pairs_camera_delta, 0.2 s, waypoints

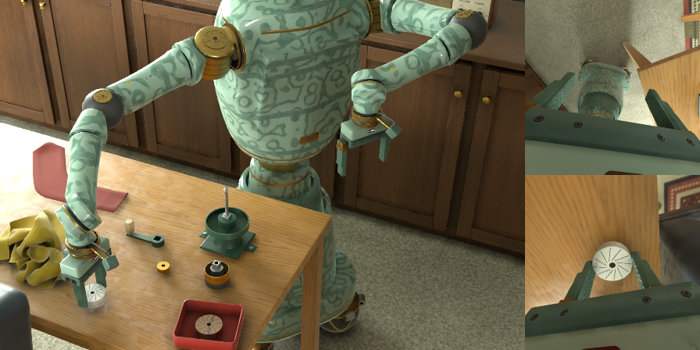R -367 253 1751, 1 81 58, -45 52 -72, 56. L 242 -30 1959, 1 80 60, -87 30 -39, 110. Camera 1268, -1 -81 -59

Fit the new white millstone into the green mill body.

R: position x=+17 y=-42 z=-15 rotation rx=+0.0 ry=-0.9 rz=-0.7 grip=-12 | L: position x=+0 y=+0 z=+0
